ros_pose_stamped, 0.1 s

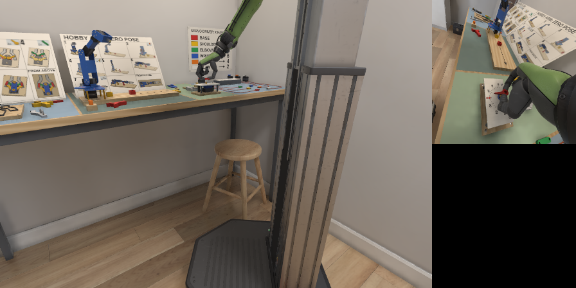R 252 -496 862, 3 13 -99, 98 17 5, 3, tips 18 34 106, 19 58 108, 6 45 63, -10 43 56. Base. Camera 91 654 990, 9 -93 -37, -100 -10 0
pose: {position: {x: 0.2516, y: -0.4961, z: 0.8616}, orientation: {x: -0.641, y: -0.764, z: -0.060, w: 0.032}}
gripper: {position: 0.0026}
thumb: {thumb_x: 0.0176, thumb_y: 0.0339, thumb_z: 0.1058}
index: {index_x: 0.0194, index_y: 0.0582, index_z: 0.1085}
middle: {middle_x: 0.0065, middle_y: 0.0450, middle_z: 0.0629}
ring: {ring_x: -0.0099, ring_y: 0.0429, ring_z: 0.0556}
base: {forward: 0.0000, left: 0.0000, turn_left: 0.000}

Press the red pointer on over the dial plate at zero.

pose: {position: {x: 0.2516, y: -0.4954, z: 0.8540}, orientation: {x: -0.652, y: -0.756, z: -0.051, w: 0.013}}
gripper: {position: 0.0000}
thumb: {thumb_x: 0.0186, thumb_y: 0.0399, thumb_z: 0.1033}
index: {index_x: 0.0203, index_y: 0.0500, index_z: 0.1040}
middle: {middle_x: 0.0065, middle_y: 0.0450, middle_z: 0.0628}
ring: {ring_x: -0.0098, ring_y: 0.0423, ring_z: 0.0560}
